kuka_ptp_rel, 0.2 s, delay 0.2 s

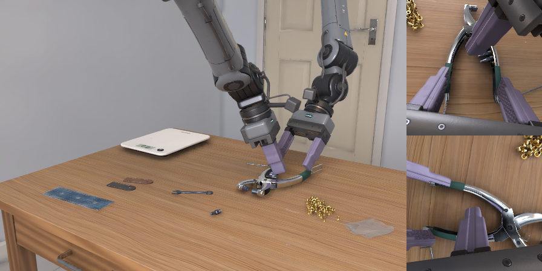R joints 26 22 -109 84 9 -54 -86, 237 -30 32, 36 13 -92, 15 -99 -8, 0. L joints 40 24 -113 68 -17 14 -161, 253 29 36, -21 -65 -73, -95 31 0, 72. Torso joints 645. Base. Camera 525 -923 366, -46 85 -27, 88 47 -1

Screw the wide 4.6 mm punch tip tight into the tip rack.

R: PTP_REL {A1 -0.44, A2 -1.04, A3 -0.21, A4 -1.20, A5 0.33, A6 0.10, A7 0.07}
R: GRIP(0.1)
L: PTP_REL {A1 -0.01, A2 0.08, A3 -0.02, A4 0.07, A5 0.01, A6 -0.02, A7 -0.02}
L: GRIP(72.0)
